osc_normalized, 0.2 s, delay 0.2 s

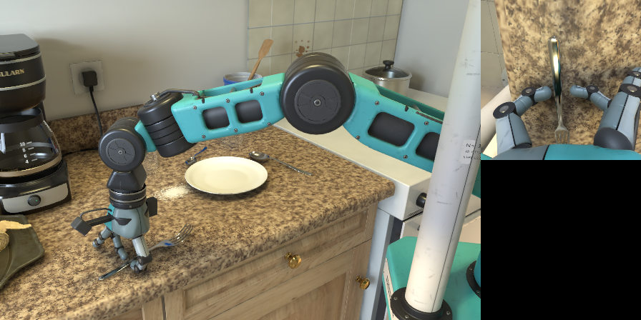R -49 660 -1, -8 6 -100, 57 82 0, 22, tips 0 -19 107, 19 85 110, 0 18 108, -19 87 108. Camera -598 357 482, 89 17 -42, 19 -98 0

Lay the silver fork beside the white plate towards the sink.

[0.000, 0.001, 0.003, 0.000, 0.000, 0.000, 0.78, 0.000, 0.000, 0.000, 0.000, 0.000, 0.000, 0.000, -0.011, 0.001, 0.000, 0.000, 0.000]
